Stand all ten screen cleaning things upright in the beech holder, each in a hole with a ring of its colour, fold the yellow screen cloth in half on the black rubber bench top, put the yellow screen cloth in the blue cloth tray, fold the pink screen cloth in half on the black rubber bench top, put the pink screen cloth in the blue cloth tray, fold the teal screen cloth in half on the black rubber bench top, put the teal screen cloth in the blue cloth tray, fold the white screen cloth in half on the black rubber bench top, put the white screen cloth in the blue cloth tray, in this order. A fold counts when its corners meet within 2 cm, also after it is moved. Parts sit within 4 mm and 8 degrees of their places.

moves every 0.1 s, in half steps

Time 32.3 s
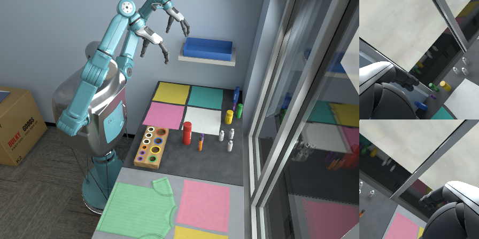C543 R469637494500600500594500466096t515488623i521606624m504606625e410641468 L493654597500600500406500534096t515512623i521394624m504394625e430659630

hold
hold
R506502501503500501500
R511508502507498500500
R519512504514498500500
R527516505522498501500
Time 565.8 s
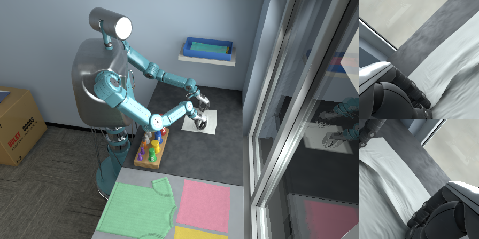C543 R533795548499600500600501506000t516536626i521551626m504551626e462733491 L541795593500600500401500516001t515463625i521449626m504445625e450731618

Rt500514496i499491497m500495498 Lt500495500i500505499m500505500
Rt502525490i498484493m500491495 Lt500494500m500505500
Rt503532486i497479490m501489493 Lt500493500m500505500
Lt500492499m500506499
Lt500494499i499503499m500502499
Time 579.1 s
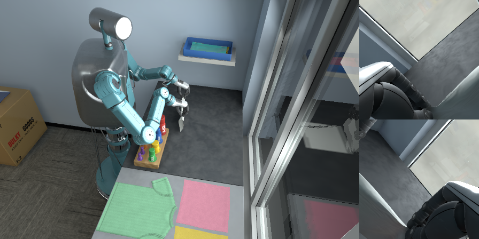C543 R504763544514599502598486511000t516536625i522550625m506550625e453738472 L508763590514599499401514507000t515466624i521453625m506455624e421745632

hold
hold
hold
hold
hold
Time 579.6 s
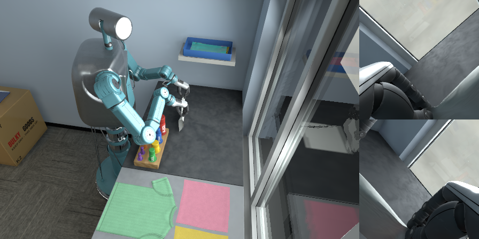C543 R504763544514599502598486511000t516536625i522550625m506550625e453738472 L508763590514599499401514507000t515466624i521453625m506455624e421745632

hold
hold
hold
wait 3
R500502500 L502502499
R502506499 L502504499
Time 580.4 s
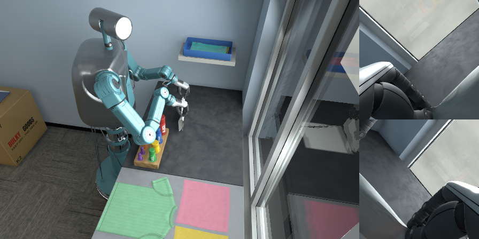C543 R504763544514599502598486511000t516536625i522550625m506550625e453738472 L508764590514599499401514507000t515466624i521453625m506455624e421745632

R506510498 L506508498
R509514499 L509512499
R512518500e505494497 L513514499499498503500
R515520498499498503500e507494496 L516518499
R523522495 L522520498
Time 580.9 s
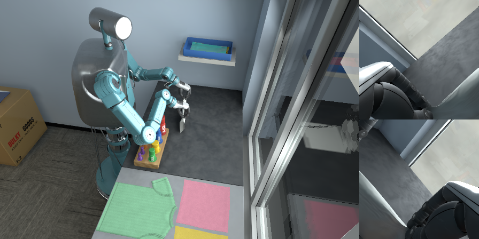C543 R506766544514599502598486511000t516536625i522550625m506550625e453737472 L510766590513599499401513506000t515466624i521453625m506455624e422745631

R528524496499500503500 L528524496501500502500
R532524499499500503500 L533524496500500504500
R534522497500500504500 L535522495500500504500
R535522495500500504500 L536522496500500504500
R535522495500500504500 L536522496
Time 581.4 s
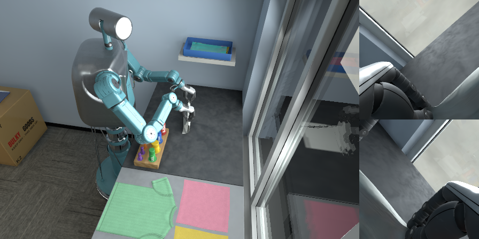C543 R515773543510600501599490511000t516536625i522550625m506550625e455736473 L519773589510600500401510506000t515466624i521453625m506455624e429743628

R536524496 L533524496499500503500
R536524496499500503500 L533524496499500503500
R534524497499500503500 L535524495499500503500e530486491
R534522497499500503500 L535524495499500503500e535480499
R534524497499500503500 L534524497501500502500e537478503
